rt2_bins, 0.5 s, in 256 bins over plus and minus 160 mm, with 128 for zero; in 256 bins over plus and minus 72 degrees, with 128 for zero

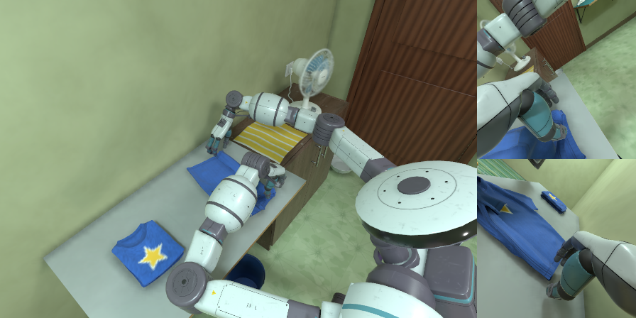R 929 -319 39, 9 9 -99, 9 99 10, 58, tips 21 18 154, 30 97 154, 6 97 155. L 579 -228 43, 1 0 -100, 10 99 0, 59, tips 21 -18 153, 30 -97 155, 6 -97 154. Camera 267 518 970, 40 -61 -69, -84 -54 0

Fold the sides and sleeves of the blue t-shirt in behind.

0 128 125 140 126 129 128 129 128 128 128 128 128 128 128 128 128 129 125 138 128 128 128 131 128 128 128 128 128 128 128 128 128
